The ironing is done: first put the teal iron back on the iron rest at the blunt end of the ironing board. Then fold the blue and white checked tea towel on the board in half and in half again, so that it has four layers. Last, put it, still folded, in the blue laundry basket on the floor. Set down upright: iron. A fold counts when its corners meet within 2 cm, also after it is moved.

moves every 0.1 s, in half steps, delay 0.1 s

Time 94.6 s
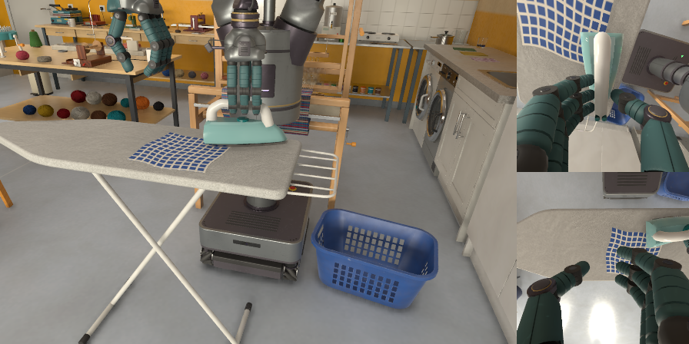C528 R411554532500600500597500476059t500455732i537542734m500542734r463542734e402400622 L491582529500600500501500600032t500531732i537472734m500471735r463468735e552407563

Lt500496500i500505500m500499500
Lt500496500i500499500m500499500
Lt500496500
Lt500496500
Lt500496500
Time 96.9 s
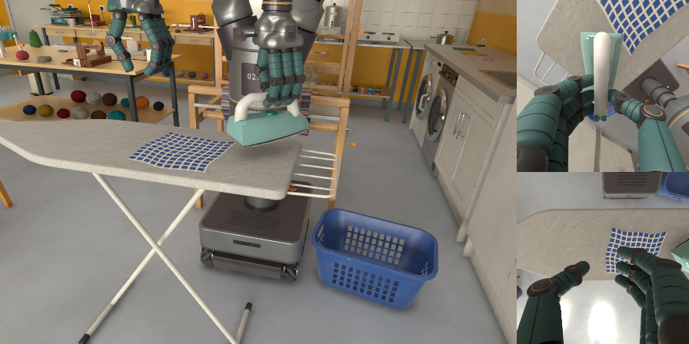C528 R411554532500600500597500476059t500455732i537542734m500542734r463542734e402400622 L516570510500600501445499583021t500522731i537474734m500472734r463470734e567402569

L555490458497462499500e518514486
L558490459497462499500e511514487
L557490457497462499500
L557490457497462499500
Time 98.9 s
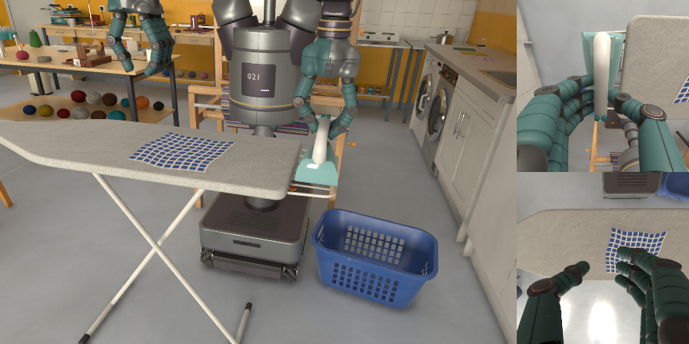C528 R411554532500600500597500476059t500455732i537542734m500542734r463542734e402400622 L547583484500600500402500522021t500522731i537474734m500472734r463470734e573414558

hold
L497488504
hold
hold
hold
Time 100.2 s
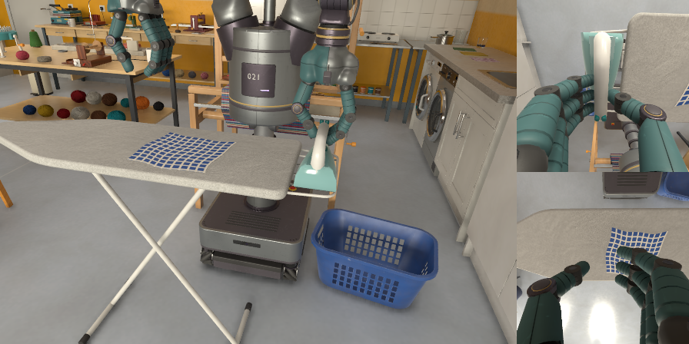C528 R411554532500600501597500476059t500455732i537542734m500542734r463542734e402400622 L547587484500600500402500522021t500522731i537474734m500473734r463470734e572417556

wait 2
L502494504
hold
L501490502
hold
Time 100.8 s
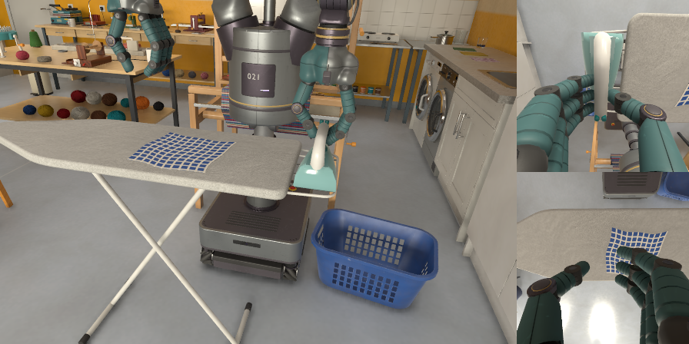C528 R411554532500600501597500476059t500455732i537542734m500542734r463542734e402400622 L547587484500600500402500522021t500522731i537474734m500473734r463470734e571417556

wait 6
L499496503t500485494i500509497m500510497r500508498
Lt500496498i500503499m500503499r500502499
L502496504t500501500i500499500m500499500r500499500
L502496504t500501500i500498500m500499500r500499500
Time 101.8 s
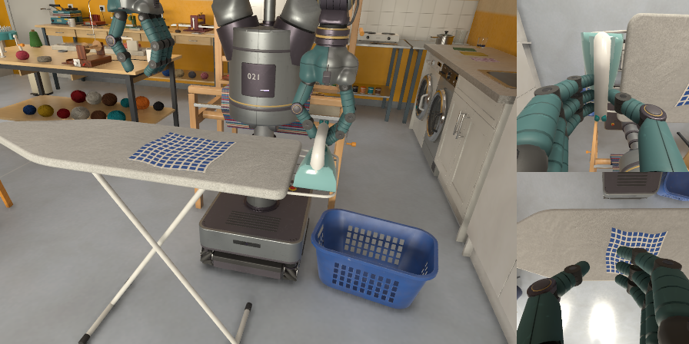C528 R411554532500600500597500476059t500455732i537542734m500542734r463542734e402400622 L547587484500600500402500522024t500524731i537473734m500472735r463469734e571417556

Lt500501500i500498500m500498500r500498500
Lt500502500i500498500m500497500r500497500
Lt500508500i500495500m500495500r500494500
Lt500511500i500496500m500496500
Lt500509500m500499500r500498500
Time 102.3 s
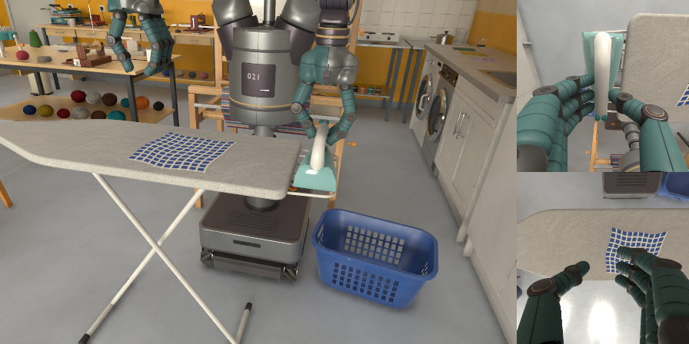C528 R411554532500600500597500476059t500455732i537542734m500542734r463542734e402400622 L547587484500600500402500522033t500529731i537469734m500467735r463464734e571417556

Lt500504500r500502500
Lr500503500
Lr500504501
hold
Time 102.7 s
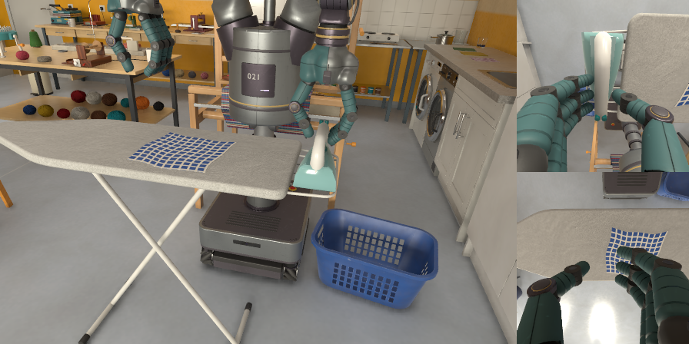C528 R411554532500600500597500476059t500455732i537542734m500542734r463542734e402400622 L547587484500600500402500522040t500535731i537468734m500467735r463465734e571417556

Lr500502500
hold
Lt500501501i500499500m500499500r500499500
R513502500 L501486502t500507501i500493500m500494500r500493500
R533510494500502500500 L501468502t500510500i500490500m500490500r500490500
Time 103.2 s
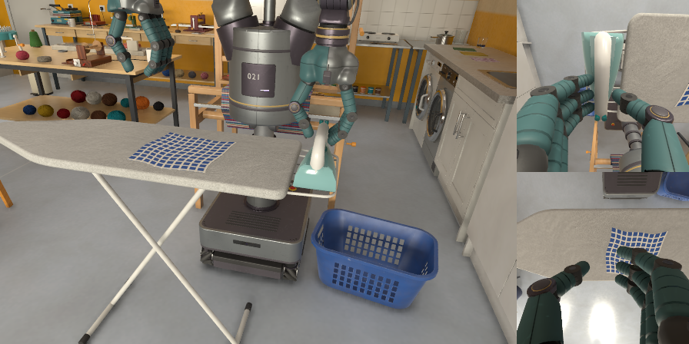C528 R411554532500600500597500476059t500455732i537542734m500542734r463542734e402400622 L547587484500600500402500522041t500536732i537467734m500467735r463467735e571417556

R559522488 L494440501
R579532479498504501500 L484418504t500505500
R595540476498506501500 L460414505500502500500
R602542475498506501500 L433426505502504499500
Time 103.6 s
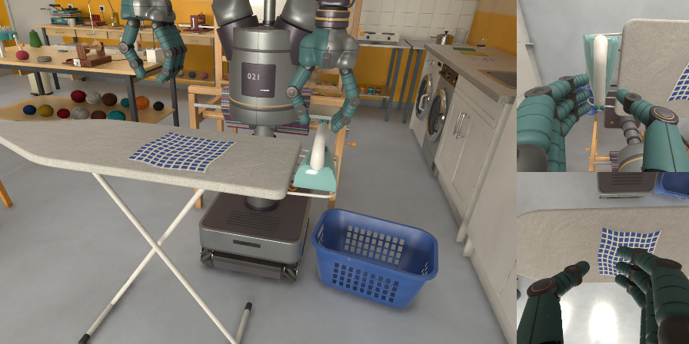C528 R425560528500600500596500473059t500455732i537542734m500542734r463542734e406403613 L544573484499600499403500522059t500545732i537457735m500457735r463458735e571409563

R600548475500504500500 L406450506502506499500
R594556476499504498500 L392472504502506499500e447508489
R580572481499504498500 L386490507502506499500e442516480
R562586486497504499500 L386498507502506499500e440522479
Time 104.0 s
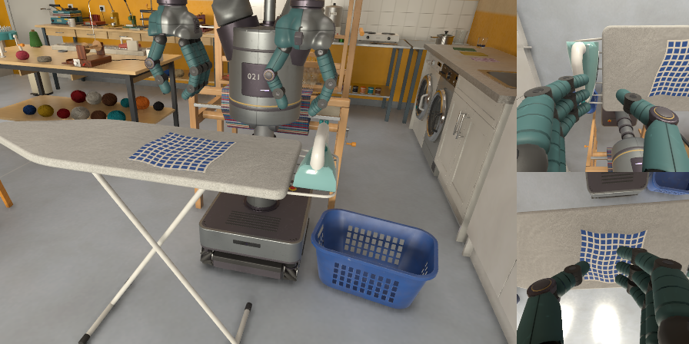C528 R442570524499600501595501470059t500455732i537542734m500542734r463542734e413407602 L527567485500600500403500525059t500545732i537457735m500457735r463458735e565407564

R541596492 L388500506500506500500
R521596498 L387506509500506500500
R505580502 L387510509498506501500
R499558503 L390520509
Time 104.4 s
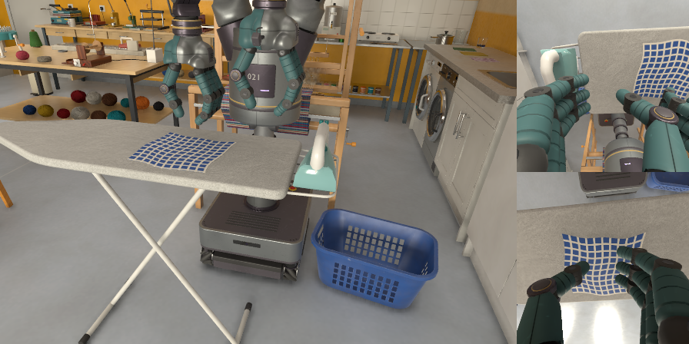C528 R450590522499600502595502469059t500455732i537542734m500542734r463542734e419417589 L504568486501600501404501529059t500545732i537457735m500457735r463458735e552410561

R497532504 L394528508
L397536506499502503500
L400540507e437552474
L403544507e436554477
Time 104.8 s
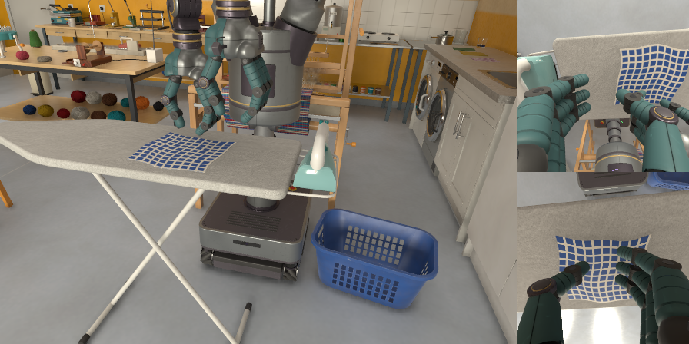C528 R450596522500600500595500469059t500455732i537542734m500542734r463542734e420422584 L483574487501600501405501531059t500545732i537457735m500457735r463458735e537417558

L402546506e434556480
L402548506e431558484
L402546506e430562487
L402546506e430564491
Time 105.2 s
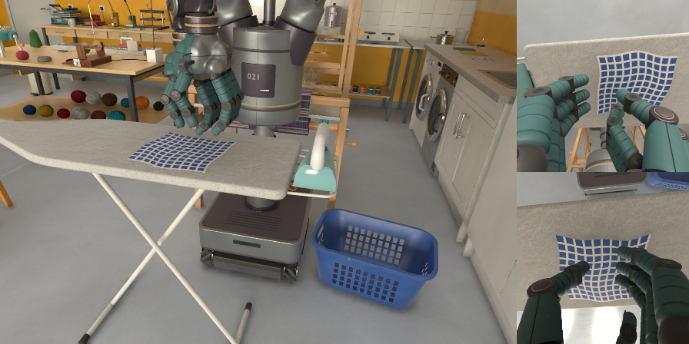C528 R450596522500600500595500469059t500455732i537542734m500542734r463542734e420421585 L460585488501600502405500531059t500545732i537457735m500457735r463458735e520430554

L406544506e434564494
L413540506e439562495
L430532504e453552497
L450522503e467542497
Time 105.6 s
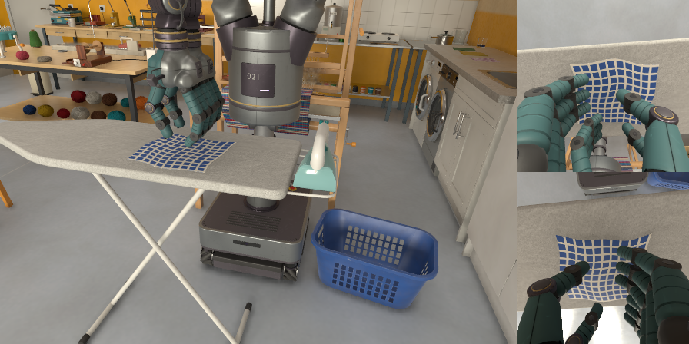C528 R449596522500600500595500469059t500455732i537542734m500542734r463542734e420421585 L444593489501600502405501531059t500545732i537457735m500457735r463458735e509440553

L473510500e483526498
L491502500e496512497
Le503506496
hold
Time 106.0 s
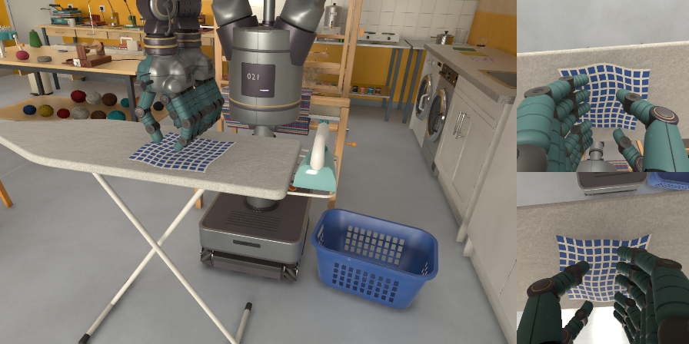C528 R449596522500600500595500469059t500455732i537542734m500542734r463542734e420421585 L438596489500600501405500531059t500545732i537457735m500457735r463458735e504444553

L504496503498500501500
hold
hold
hold
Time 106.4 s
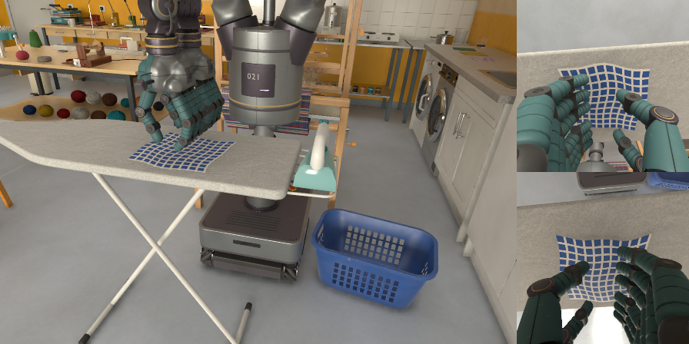C528 R449596522500600500595500469059t500455732i537542734m500542734r463542734e420421585 L438596489500600500405500531059t500545732i537457735m500457735r463458735e504444554

hold
L504496500
L507496501
hold
R503498501
hold
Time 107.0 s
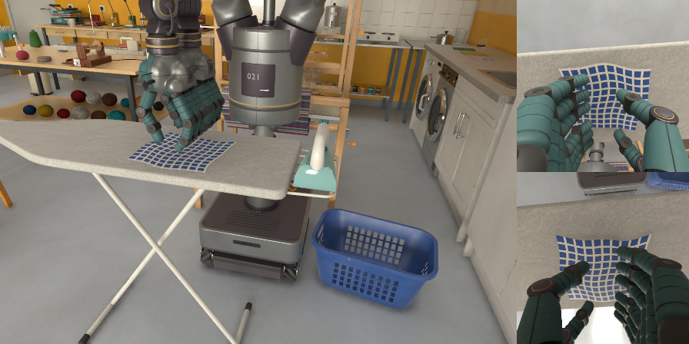C528 R449596522500600500595500469059t500455732i537542734m500542734r463542734e420421585 L439596489500600500405500531059t500545732i537457735m500457735r463458735e505444553

hold
R504512500 L498512501
R504528500 L496528502
R504538500 L497540504
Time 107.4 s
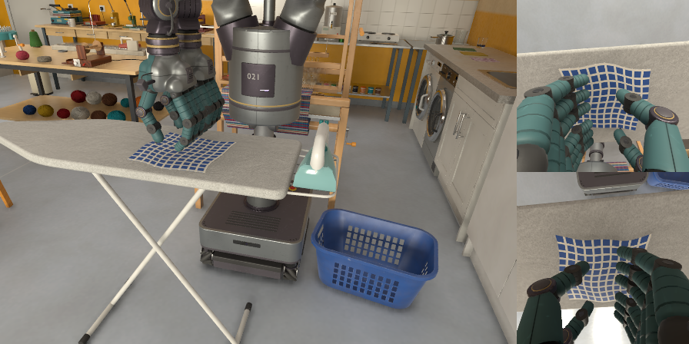C528 R450598522500600500595500469059t500455732i537542734m500542734r463542734e420424583 L439597489500600500405500531059t500545732i537457735m500457735r463458735e504446553

R504534500 L498536501
R504528500 L499526503
R504522503 L502522504
R502512504 L502512504
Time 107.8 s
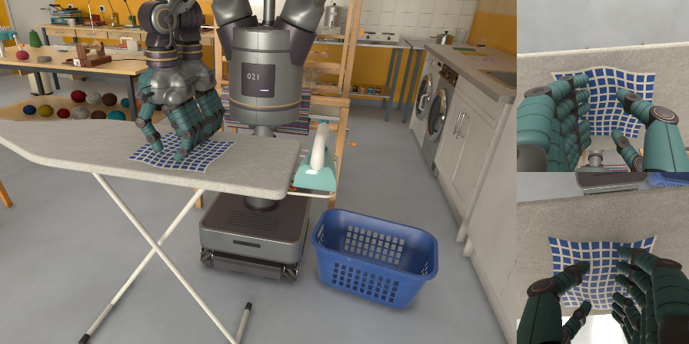C528 R450605521500600501595500469059t500455732i537542734m500542734r463542734e421427580 L438605489500600500405500531059t500545732i537457735m500457735r463458735e502450552

hold
hold
hold
hold
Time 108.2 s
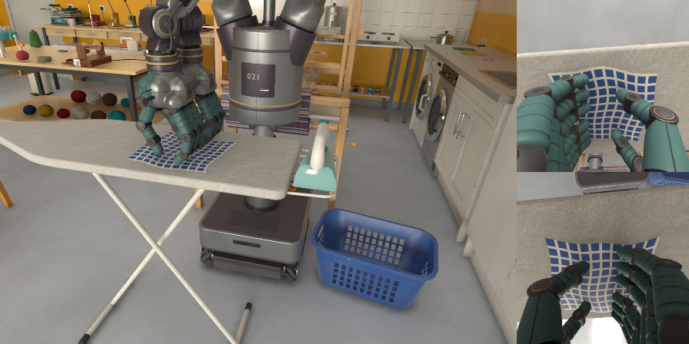C528 R450607521500600500595500469059t500455732i537542734m500542734r463542734e422428579 L438606489500600500405500531059t500545732i537457735m500457735r463458735e502451552

R503498501 L503498501
R503502501 L503502501
R503504501 L503504501
R501504502 L504506503
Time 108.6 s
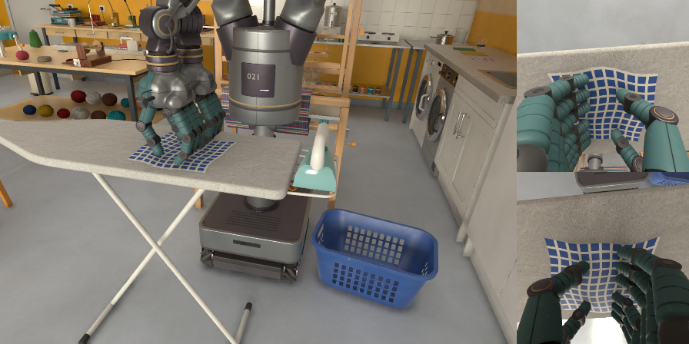C528 R450607521500600500595500469059t500455732i537542734m500542734r463542734e422428579 L438607489500600500405500531059t500545732i537457735m500457735r463458735e502451552

R501504502 L504504503
R502504504 L504504503
L504504503
R504504503
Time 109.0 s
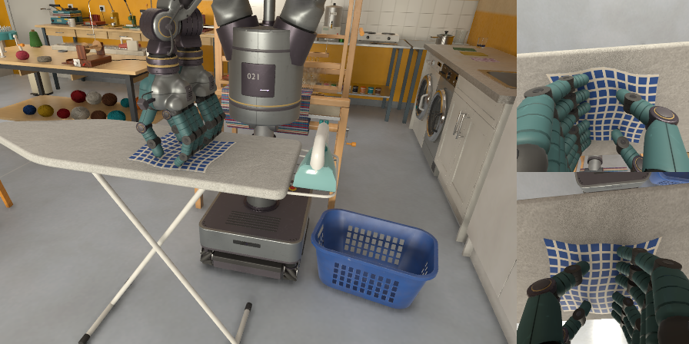C528 R450608521499600500595501469059t500455732i537542734m500542734r463542734e422429578 L438608489500600500405500531059t500545732i537457735m500457735r463458734e502452552

hold
Lt500501500
Rm500501501
Rr500501501
R502502504i500501501 L503504501500500500500r500499500
hold
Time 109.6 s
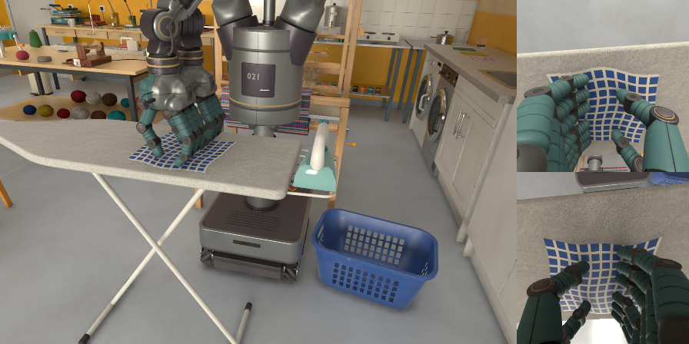C528 R450608521499600500595501469059t500455732i537542734m500542734r463542734e422429578 L438608489500600500405500531059t500545732i537458735m500457735r463458734e502452551

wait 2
R502504504m500502501 Lr500499501
Ri500501500
Rr500502501
Rr500502500
hold
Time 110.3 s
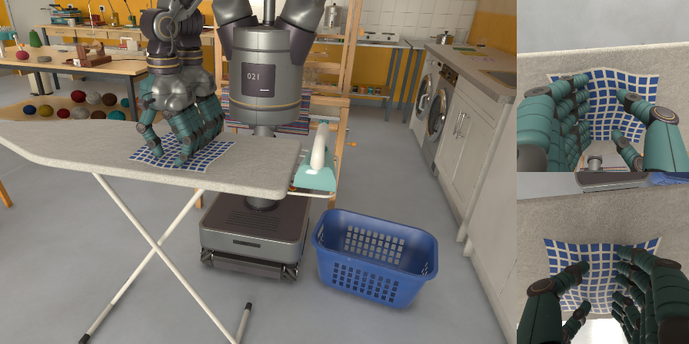C528 R450608521500600500595500469059t500455732i537543735m500542735r463543735e422429578 L438608489500600500405500531059t500545732i537458734m500457735r463458735e502453551

hold
Rt500504500i500495500m500495500r500495500 Lt500496500i500505500m500505500r500505500
hold
Rt500505500i500495500m500495500r500495500 Lt500495500m500505500
Rt500499500i500495500m500499500r500495500 Lt500495500i500505500m500505500r500505500
R502504504t500499500i500495500r500495500 Lt500501500i500505500m500505500r500505500
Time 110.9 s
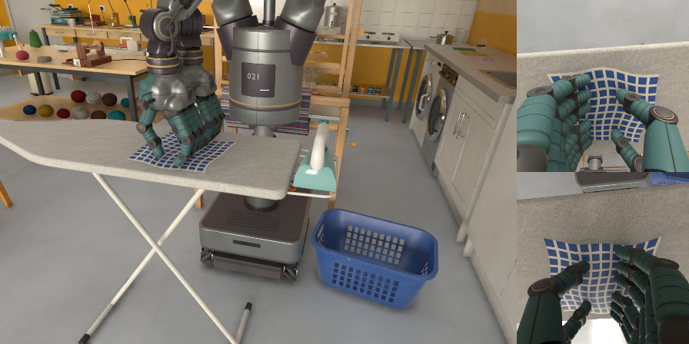C528 R450608521500600500595500469056t500456732i537538735m500541735r463538735e422429578 L438608489500600500405500531054t500544732i537462734m500462735r463459735e502453551

Ri500495500r500495500 Lt500501500i500505500m500505500r500501500
Ri500495500r500495500 L502504504i500505500m500505500
Ri500495500r500495500 Li500505500m500505500
Ri500495500r500495500 Li500505500m500505500
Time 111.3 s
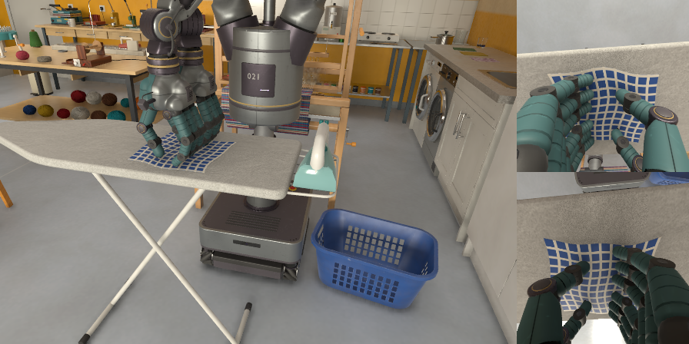C528 R450608521500600500595500469057t500456732i537532735m500541735r463533735e422429578 L438608489500600501405500531048t500544732i537467734m500468735r463460735e502453551

Ri500494500r500494500 Li500505500m500505500
Ri500494500m500501500r500494500 Li500505500m500505500
Ri500494499r500494499 Li500505500m500505500
R499504503i500493499r500493499 Li500505500m500505500
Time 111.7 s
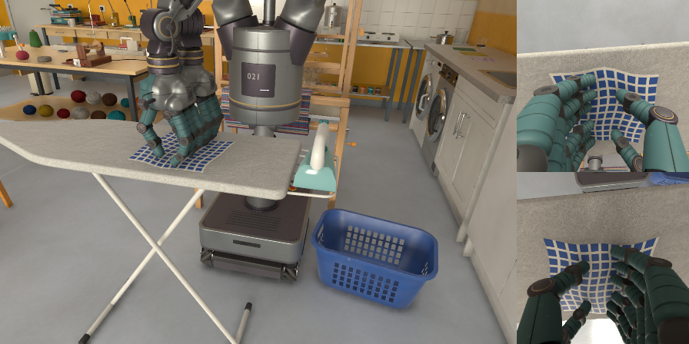C528 R450608521500600500595500469056t500455732i537528735m500540735r463529735e422429578 L438608489500600500405500531041t500544732i537473735m500474735r463460735e502452551

Li500505500m500505500
Ri500494500r500495500 Li500505500m500505500
Ri500494499r500495500 Li500506500m500505500
Ri500499499r500495500 Li500506500m500505500
